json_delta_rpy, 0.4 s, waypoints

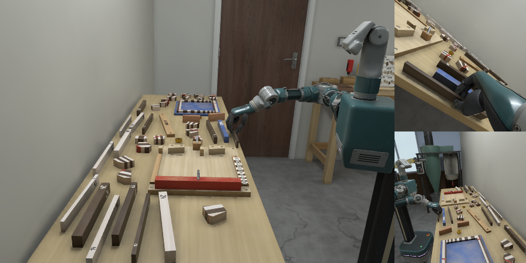R 512 -269 850, 24 7 -97, 93 26 25, 7, tips 15 34 124, 24 56 126, 6 57 125, -10 40 66, -21 39 60. Base. Camera 326 1168 1316, 23 -92 -32, -97 -25 3

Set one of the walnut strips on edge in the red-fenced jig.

{"arm": {"position": {"x": -0.1, "y": -0.1, "z": 0.1}, "rotation": {"roll": -0.4, "pitch": 0.3, "yaw": 0.5}, "grip": 0.00, "thumb": {"thumb_x": 0.4, "thumb_y": 7.1, "thumb_z": -1.6}, "index": {"index_x": -0.7, "index_y": -4.4, "index_z": -1.0}, "middle": {"middle_x": 0.1, "middle_y": -3.5, "middle_z": -1.0}, "ring": {"ring_x": 0.0, "ring_y": 0.1, "ring_z": -1.0}, "little": {"little_x": 0.2, "little_y": 0.0, "little_z": -0.1}}}
